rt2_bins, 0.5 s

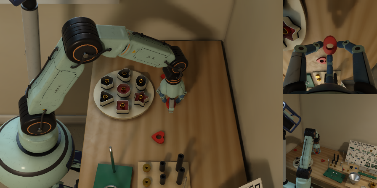R 443 131 872, 1 -1 -100, 83 -55 2, 42, tips 0 -29 147, 25 15 147, -25 14 146. Base. Camera 334 -651 1987, -1 60 -80, 100 1 0

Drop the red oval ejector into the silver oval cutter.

0 66 201 132 129 128 137 206 128 128 128 128 127 128 128 128 128 128 128 128
